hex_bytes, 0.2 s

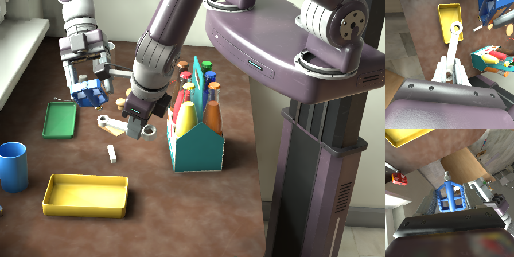R -176 630 1176, 23 73 -64, 95 -30 -1, 64. L -74 653 1079, -18 91 37, 34 -29 89, 19. Base. Camera 951, 3 52 86, 100 -6 0

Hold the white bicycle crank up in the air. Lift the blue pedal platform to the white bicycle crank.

6F089D82D8486EF74B6C58437747888B57678C4FEE800800800
